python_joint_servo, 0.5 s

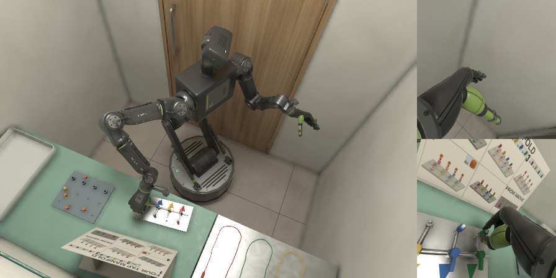R joints 35 115 -74 119 40 -56 114, 241 -623 65, -1 -8 -100, 27 -96 7, 2, tips 17 35 124, 17 58 125, 7 45 63, -10 43 56, -22 42 51. L joints 15 13 -3 130 -13 -87 98, 522 278 183, 82 -30 -49, -29 -95 9, 96, tips 15 12 123, 21 -106 124, 4 -106 125, -13 -107 122, -28 -104 102. Torso joints 470. Base. Camera 757 -723 1542, -35 36 -86, 68 73 3
right.servo_j([0.604, 2.006, -1.296, 2.075, 0.703, -0.975, 1.984])
right.gripper.move(0.002)
right.move_thumb(0.017, 0.035, 0.124)
right.move_index(0.017, 0.058, 0.125)
right.move_middle(0.007, 0.045, 0.063)
right.move_ring(-0.010, 0.043, 0.056)
right.move_little(-0.022, 0.042, 0.051)
left.servo_j([0.263, 0.219, -0.046, 2.274, -0.221, -1.514, 1.707])
left.gripper.move(0.096)
left.move_thumb(0.015, 0.012, 0.123)
left.move_index(0.021, -0.106, 0.124)
left.move_middle(0.004, -0.106, 0.125)
left.move_ring(-0.013, -0.107, 0.122)
left.move_little(-0.028, -0.104, 0.102)
torso.move(0.470)
base.move(0.000, 0.000, 0.000)

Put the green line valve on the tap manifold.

right.servo_j([0.603, 1.994, -1.299, 2.069, 0.700, -0.986, 1.997])
right.gripper.move(0.000)
right.move_thumb(0.019, 0.052, 0.118)
right.move_index(0.018, 0.042, 0.119)
right.move_middle(0.007, 0.044, 0.063)
right.move_ring(-0.010, 0.043, 0.055)
left.servo_j([0.263, 0.218, -0.047, 2.274, -0.223, -1.515, 1.707])
